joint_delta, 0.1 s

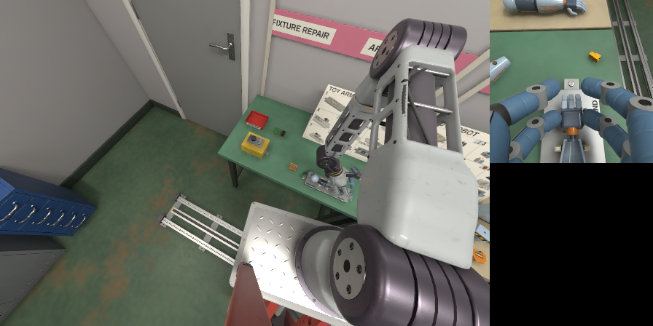R joints 2 76 116 86 -45 106, 463 -193 816, -13 -70 -70, -98 18 0, 19, tips 18 -18 146, 18 17 147, -18 19 147, -18 -18 147. Torso joints 623. Base. Camera 102 208 1573, 42 13 -90, 29 -96 0

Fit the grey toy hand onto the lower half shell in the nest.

R498503496509498495501t500501500i500500500m500492498r500507498 B500500500
